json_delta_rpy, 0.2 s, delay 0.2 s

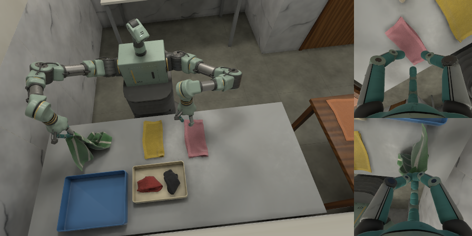R 486 -371 1122, 0 0 -100, -39 -92 0, 0, tips 0 -7 147, 6 0 145, -7 9 147. L 428 227 1029, 16 1 -99, -17 -99 -3, 40, tips 0 28 147, 25 -14 147, -24 -14 147. Base. Camera 953 177 2029, -48 -1 -88, 9 99 -5

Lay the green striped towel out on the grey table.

{"right": {"position": {"x": -8.6, "y": -0.7, "z": 26.6}, "rotation": {"roll": 0.0, "pitch": 0.0, "yaw": -5.6}, "grip": 0.32}}
